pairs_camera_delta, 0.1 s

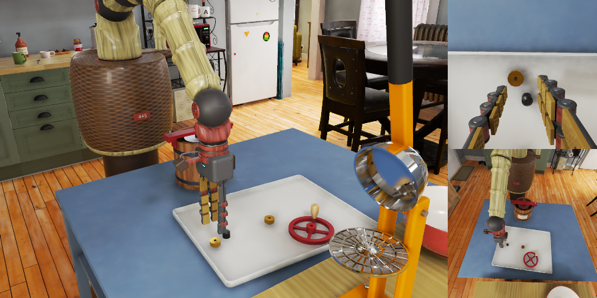R -19 168 938, 2 92 39, -51 -33 80, 43. Base. Camera 1435, -3 -92 -38

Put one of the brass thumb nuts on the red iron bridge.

position x=+3 y=+15 z=-5 rotation rx=-0.4 ry=+0.5 rz=-0.6
